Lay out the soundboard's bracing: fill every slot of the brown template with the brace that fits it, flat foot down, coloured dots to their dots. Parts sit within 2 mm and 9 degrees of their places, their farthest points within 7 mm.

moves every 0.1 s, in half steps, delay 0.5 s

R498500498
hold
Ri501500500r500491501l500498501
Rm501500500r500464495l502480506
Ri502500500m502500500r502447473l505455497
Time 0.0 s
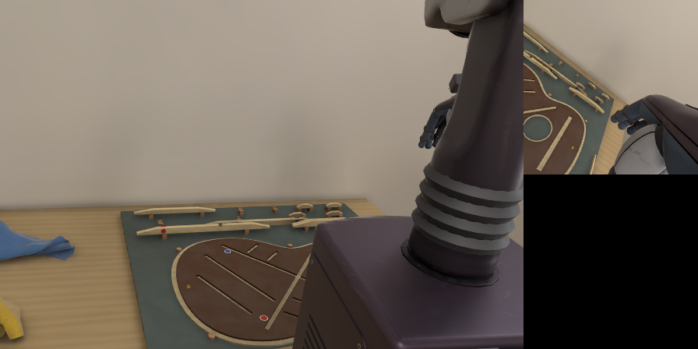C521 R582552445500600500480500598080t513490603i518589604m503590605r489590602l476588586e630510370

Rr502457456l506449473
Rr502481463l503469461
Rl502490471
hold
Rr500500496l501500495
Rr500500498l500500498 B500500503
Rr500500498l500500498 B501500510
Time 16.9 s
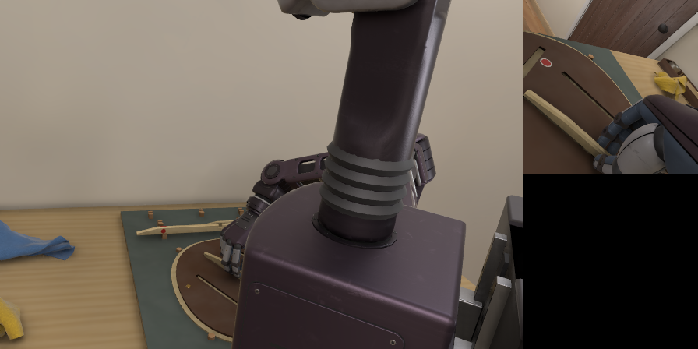C521 R504629459496600497432495427004t513530604i520547605m505547605r492534553l482533548e569558446

R498498498t500498500i500502500m500502500
R500496498t500496500i500504500m500505500
R500488498t500489500i500512500m500512500r500500501l500500501
R500480498i500512500m500512500r500500502
R498472498l500500501
R498466498l500500501
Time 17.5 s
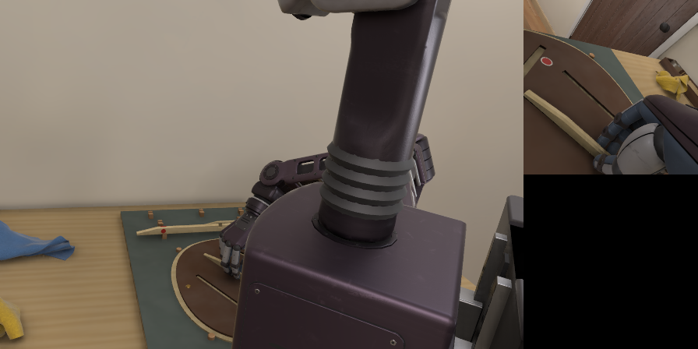C521 R504629459497600498432496427005t513530604i521547605m505547605r492534553l482533548e569558446

R498462498r500500501
R498462500
R500476500l501500501
hold
hold
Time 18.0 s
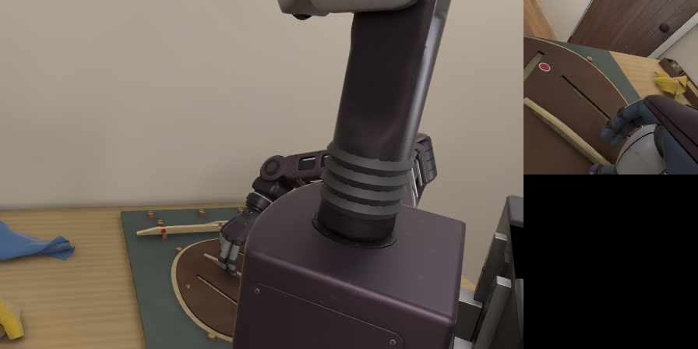C521 R504626459498600498432497427028t513519604i520560605m505560605r492534554l482533549e570557446

R498500498
hold
B498498500
B492492500
B484484500
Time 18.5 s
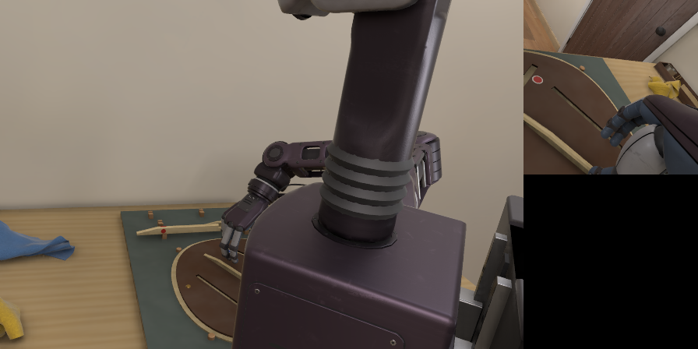C521 R504619459498600498432497427030t513518604i520561605m505561605r492534555l482533550e571556445

B476476500
B468469500
B462462500
B458458500
B455456501
B454454501
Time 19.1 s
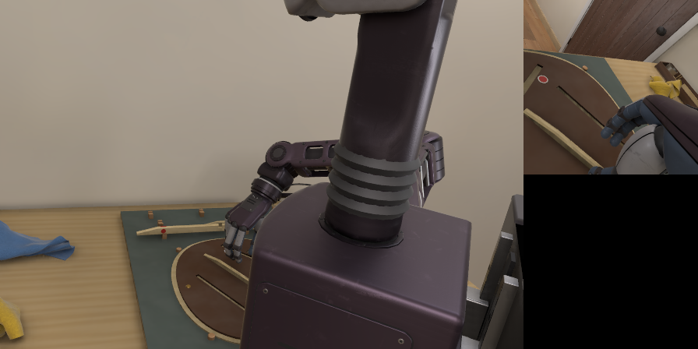C521 R508619460498600498432497427030t513518604i520561605m505561605r492534555l482533550e576556446

B454454500
B457457500
B460461500
B466466500
B472472500
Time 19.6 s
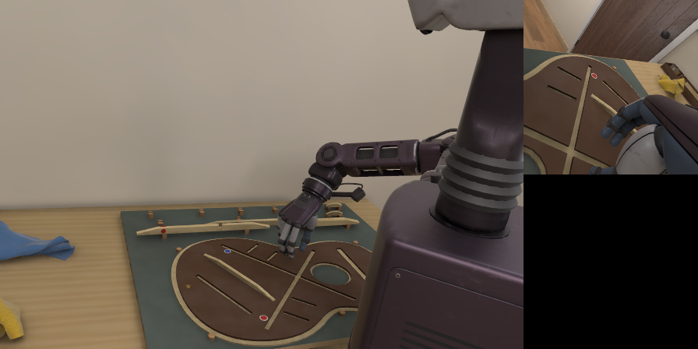C521 R536619471498600497432497427030t513518604i520561605m505561605r492534555l482533550e603556456

B480480500
B488488500
hold
hold
hold
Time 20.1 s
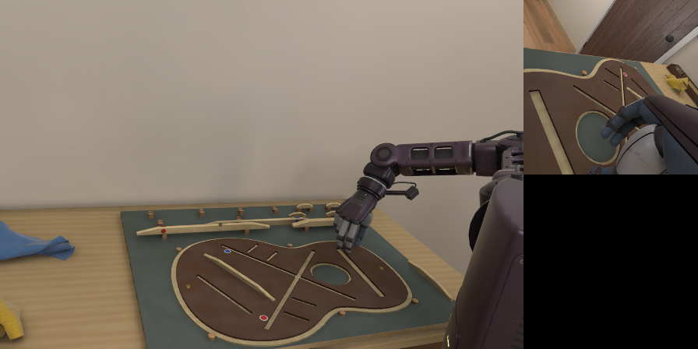C521 R566619482498600498432497427030t513518604i520561605m505561605r492534555l482533550e633556468

hold
hold
hold
hold
hold
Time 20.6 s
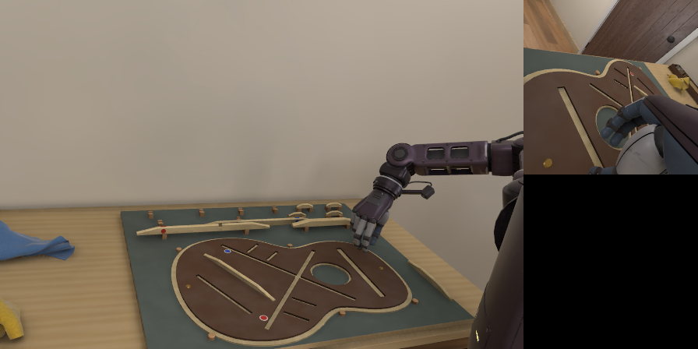C521 R574619485498600498432497427030t513518604i520561605m505561605r492534555l482533550e641556471

R503498526500506500500
R515500556500514500500
R533500574500524500500
R552500567500532500500
R573498533500536502500
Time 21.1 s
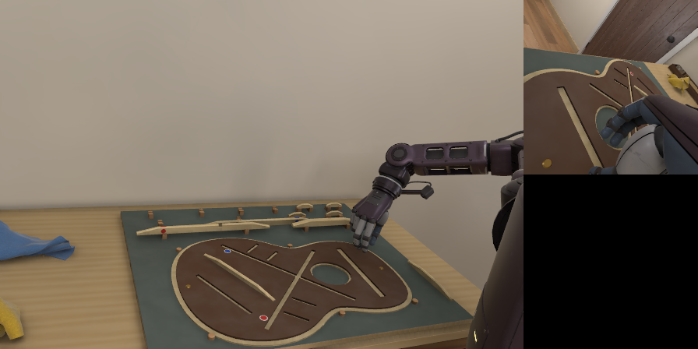C521 R574619485498600497432497427030t513518604i520561605m505561605r492534555l482533550e641556471

R589500493500536502500
R593502455500532500500
R587508434500526500500
R578514423500522500500
R568520422500518500500
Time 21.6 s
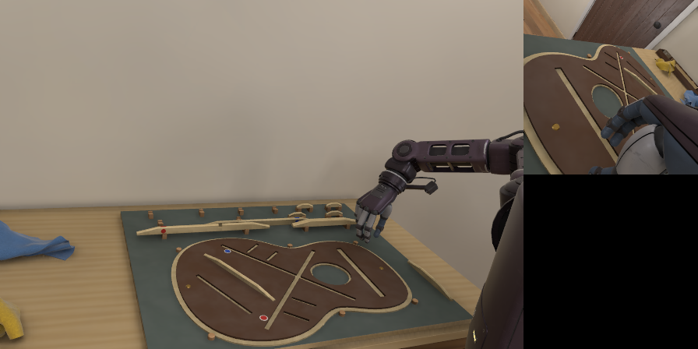C521 R580619497497600497422496438030t513518604i520561605m505561605r492534555l482533550e641556470

R550520437500512500500
R532520455500508500500
R516518475
R507516487498502500500
hold
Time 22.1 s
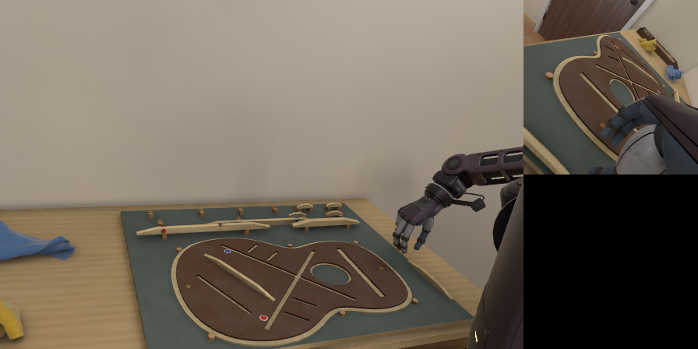C521 R601621488496600498409495460030t513518604i520561605m505561605r492534555l482533550e660548455

hold
hold
R496512498t500505500i499495500m500495500
R496524498
R496524498i500495500m500495500
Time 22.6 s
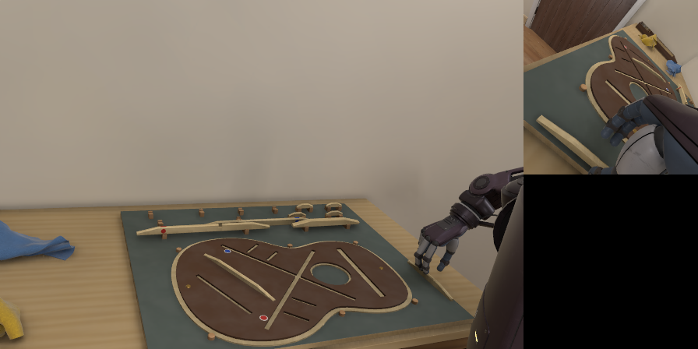C521 R610626478495600499406495466030t513518604i520561605m505561605r492534555l482533550e667546446

R498514500t500504500i500495500m500495500
Rt500504500i500496500m500495500
Ri500495500m500495500
Rt500504500i500495500m500495500
Rt500504500i500495500m500496500
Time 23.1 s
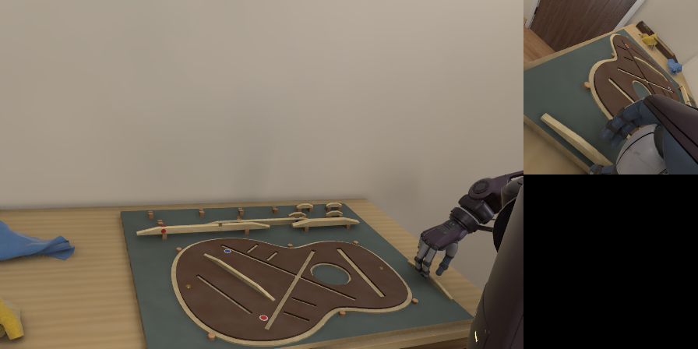C521 R610628477495600498406495467024t513521604i520557605m505557605r492534555l482533550e667548447

Rt500504500m500497500
Rt500501500i500499500
Rt500503499i500498499m500498499r500500499l500500499
Rm500497499r500500498l500500498
Rm500498499
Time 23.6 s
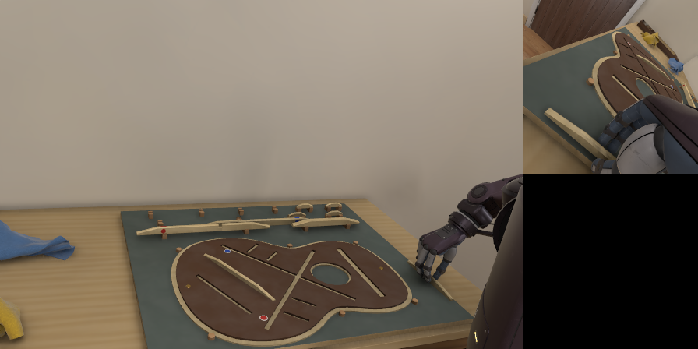C521 R610630477495600498406495466011t513526604i520550605m505550605r492534555l482533550e667549447

Rr500500498
R496494498l500500499
R496488498
R496482500
R490478501
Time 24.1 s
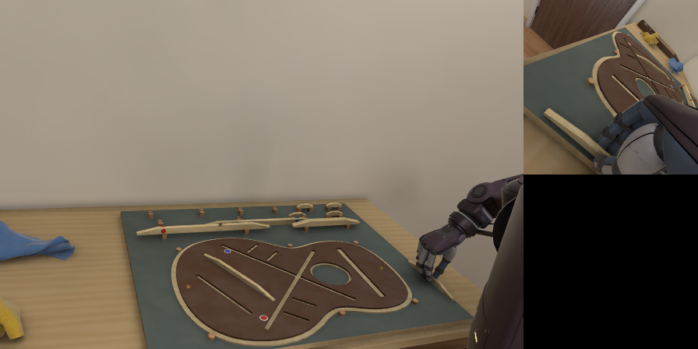C521 R610630477495600498406495467005t513529604i520547605m505547605r492534554l482533549e667549447

R469470505500498500500
R447462511500494500500
R418466518500492500500
R400476520500490500500
R386488519500488500500
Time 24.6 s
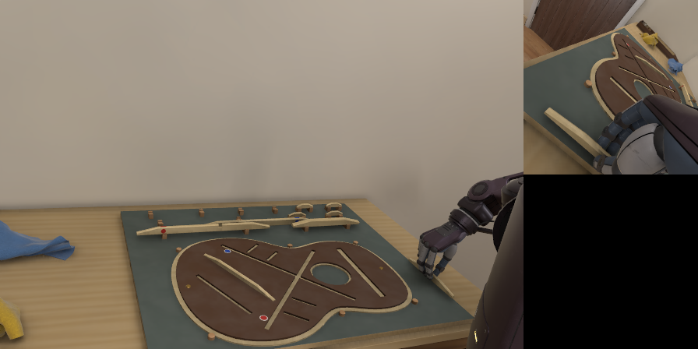C521 R610628477495600498406495467005t513529604i520547605m505547605r492534553l482533547e667548447

R384496513500488500500
R385498507500488500500
R385498501502488502500
R384498495502488502500
R383500487502488500500
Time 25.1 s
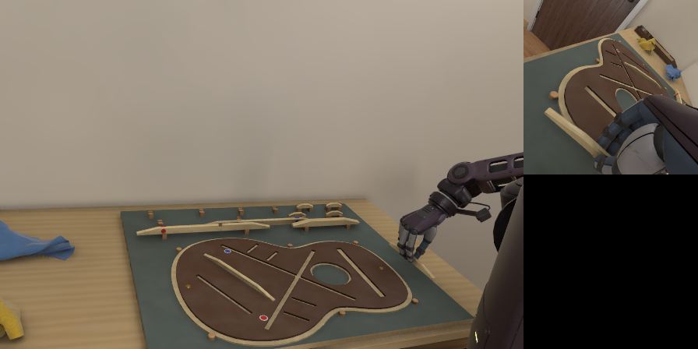C521 R595621481495600498408495462005t513529604i520547605m505547605r492534553l482533547e660547455

R384500479500488500500
R386498473500488500500
R391498465500488502500
R391498459502486502500
R396500452502486500500
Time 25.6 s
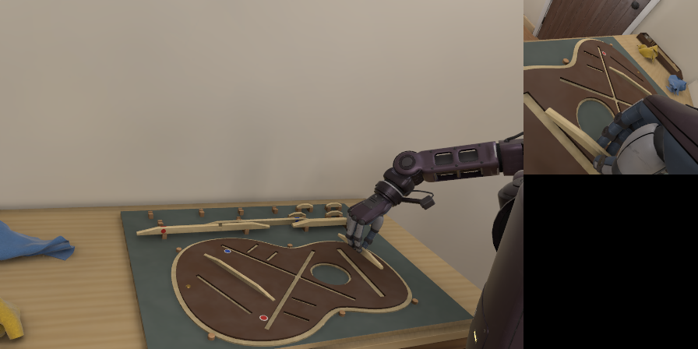C521 R567620483495600497412495452005t513529604i520547605m505547605r492534553l482533547e643554470

R399498444502486500500
R403498438500488500500e407514505
R406498433500488502500e410512499
R411498427500488502500
R415502421500488502500
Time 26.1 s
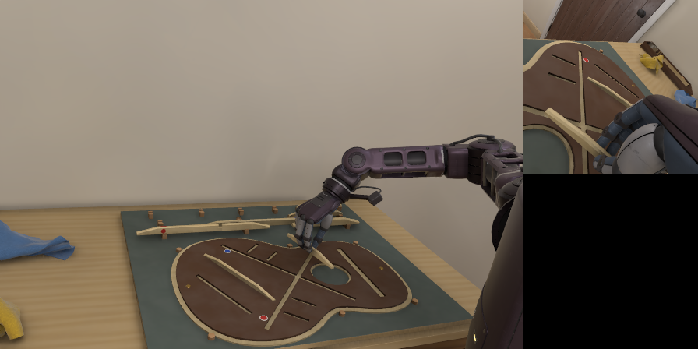C521 R538620476496600497418494443005t513529604i520547605m505547605r492534553l482533547e620563478

R421508420502488500500
R429516423502490500500
R448522439500492500500
R468524457
R486522477500498502500
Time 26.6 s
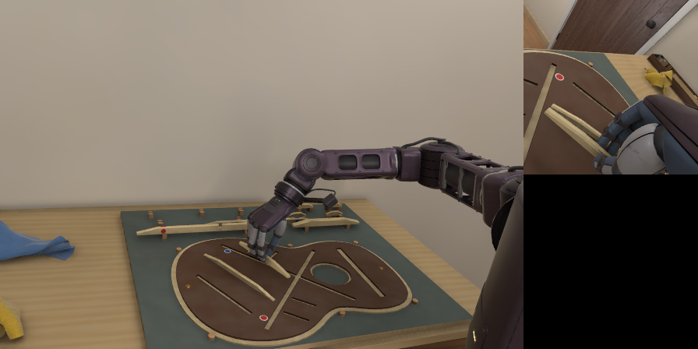C521 R514620461496600496425495434005t513529604i520547605m505547605r492534553l482533547e597568479

R495516487e492502497
R498510496
hold
hold
hold
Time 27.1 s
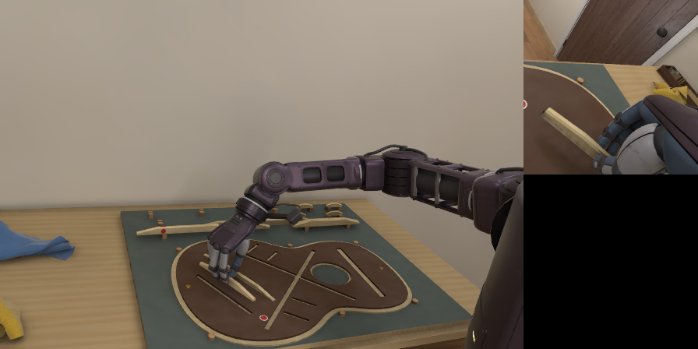C521 R498625445497600496431495428005t513529604i520547605m505547605r492534553l482533547e579573474

hold
R502498496
R504498496
hold
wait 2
R502502496502498500500
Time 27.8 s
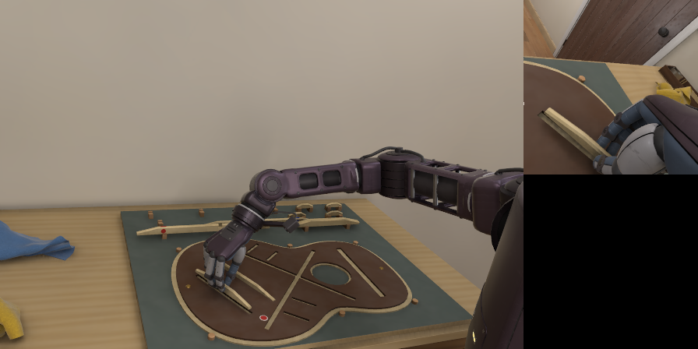C521 R498627443496600496431495428005t513529604i520547605m505547605r492534553l482533547e578573473

R503506494
R503508494502498500500
hold
R500504498
R500504498
hold
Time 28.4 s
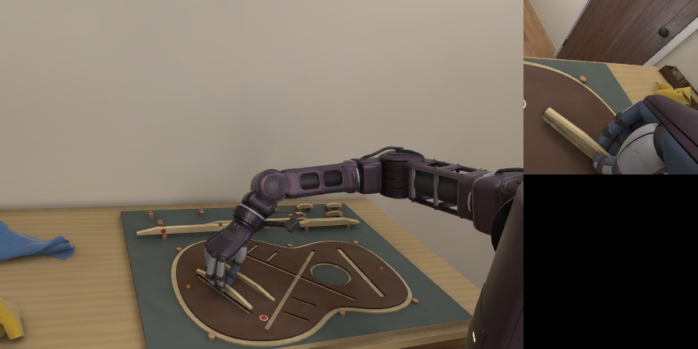C521 R498627443496600496431495427005t513529604i520547605m505547605r492534553l482533547e578573474

hold
hold
R500500496t500501500m500499500
R500500496502500498500t501500500i500499500m500499500
Rt500498500i500502500m500502500
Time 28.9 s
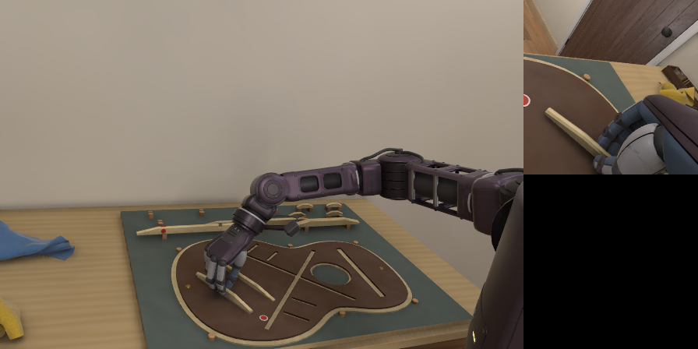C521 R498629443496600497432495427005t513529604i520547605m505547605r492534553l482533547e578574473

R502496498502500498500t500496500i500505500m500505500
R500488500t500489500i500512500m500513500r500500501l500500501
R500478504500506500500t500489500i500513500m500513500r500500502
R497470512500514500500l500500501
R496468522500524500500r500500502l500500501
R493472529500532500500l500500501
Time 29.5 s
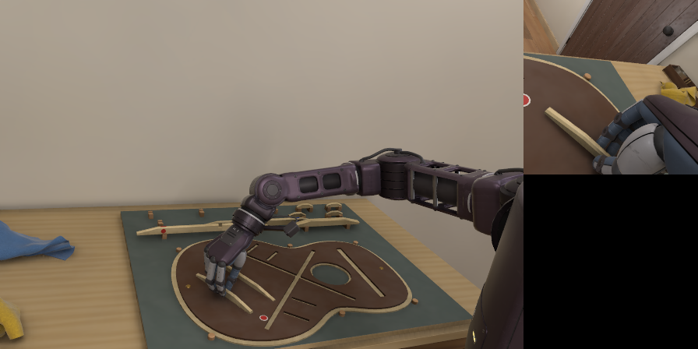C521 R498629443497600498432496427006t513529604i520547605m505547605r492534553l482533547e577574473

R493476535500538502500
R492484537500540502500
R492488537500542500500l501500501
R492492537500542500500
R490494537500540500500
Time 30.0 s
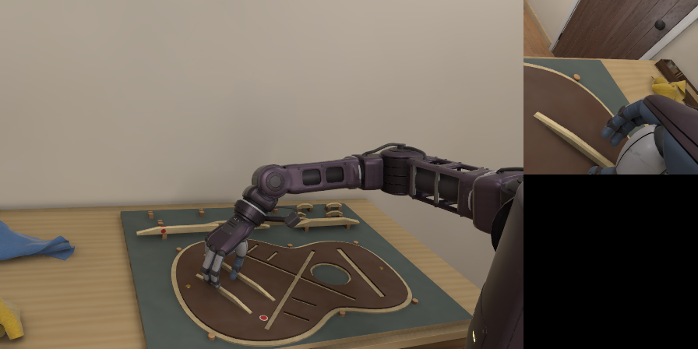C521 R498624446497600499426497433031t513517604i520561605m505561605r492534555l482533549e579571474

R490498537500540500500e504490502
R490498537500540500500e504488502
R492498537500542502500
R492498537500542502500
R492498537502540500500
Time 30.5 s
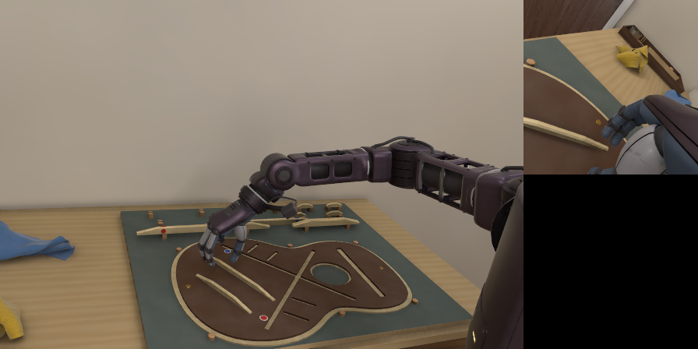C521 R496620455497600499408496462032t513516604i520562605m505562605r492534556l482533550e583568476

R490498539502542500500
R490498539500542500500
R490500537500540502500
R491500535500540500500
R490498537502540500500
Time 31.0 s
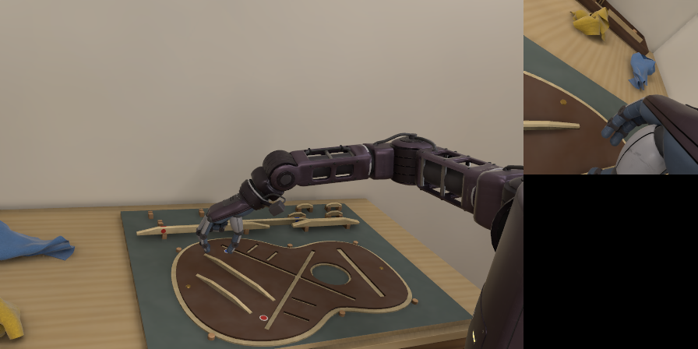C521 R493620465496600500400496496032t513516604i520562605m505562605r492534556l482533550e583566476

R492498537502542500500
R492498537500542502500
R492498537500540502500
R490498537502540500500
R491500535502540500500e467494489
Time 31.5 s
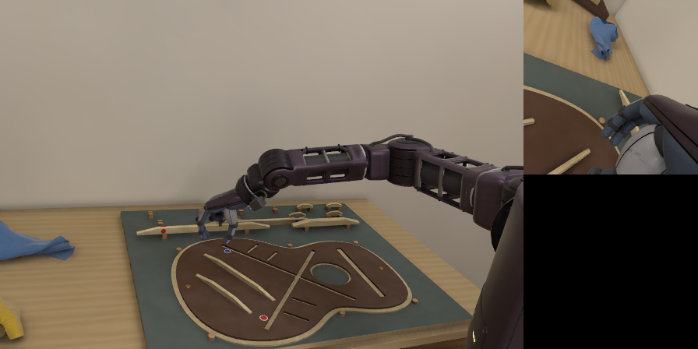C521 R491620476496600501405496531032t513516604i520562605m505562605r492534556l482533550e581567476

R490500537502540500500e467494487
R492500537502540500500
R492500537500542500500
R493502535500540500500
R491504535502538502500
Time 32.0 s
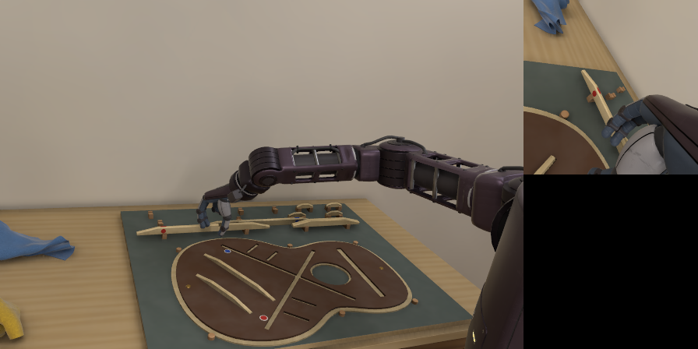C521 R488620486496600503422495563032t513516604i520562605m505562605r492534556l482533550e576568474

R493506527502530500500
R496506520502524500500
R497506512500516500500
R499506506
R500502500502504500500
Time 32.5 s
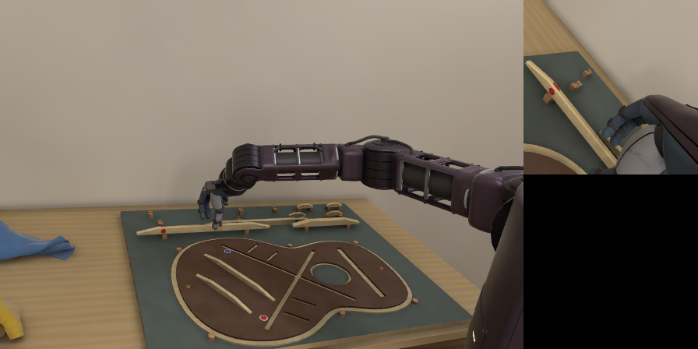C521 R486621495497600504446496584032t513516604i520562605m505562605r492534556l482533550e567568469

R502500498
hold
hold
R499510494500498500500t500504500i500496500m500495500
R497520492
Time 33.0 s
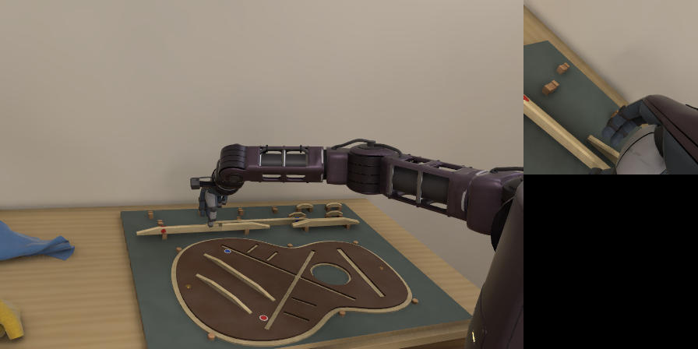C521 R485623501498600504466495594032t513516604i520562605m505562605r492534556l482533550e561570465

R499520494t500504500m500495500
R500512496t499503500i500497500m500495500
Rt499503500i500497500m500495500
Rt500503500i500497500m500495500
R500498498t500504500i500497500m500495500
